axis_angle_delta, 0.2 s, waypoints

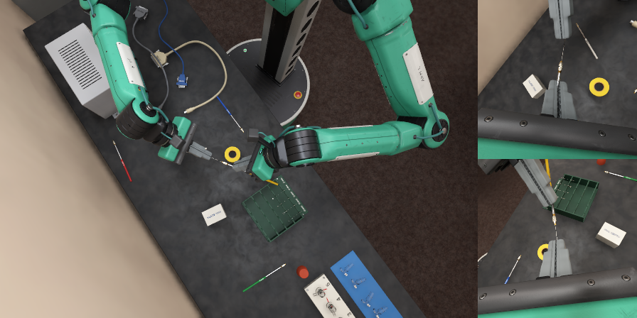R 565 218 226, -25 66 -71, 94 35 0, 0. L 527 305 223, 53 -43 -73, -84 -33 -43, 2. Camera 595 371 951, -11 -11 -99, -68 74 0

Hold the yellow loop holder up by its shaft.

right position: -0.1 0.2 0.0; gripper: 0.5
left position: 0.0 0.0 0.0; gripper: 0.0
